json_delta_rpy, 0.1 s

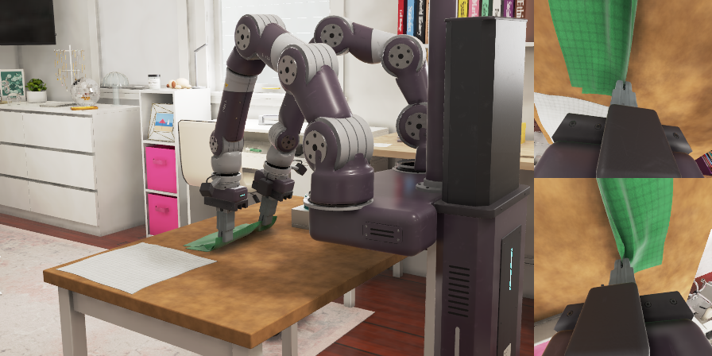R 444 -84 39, 27 0 -96, 96 -1 27, 2. L 440 80 35, 5 -1 -100, -100 1 -5, 3. Base. Camera -534 1233 465, 58 -79 -19, -81 -59 -2

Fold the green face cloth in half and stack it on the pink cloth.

{"right": {"position": {"x": 2.0, "y": 0.0, "z": 9.0}, "rotation": {"roll": -0.1, "pitch": 0.6, "yaw": 0.0}, "grip": 0.00}, "left": {"position": {"x": 2.4, "y": -0.2, "z": 9.7}, "rotation": {"roll": -0.1, "pitch": -1.5, "yaw": 0.0}, "grip": 0.06}}
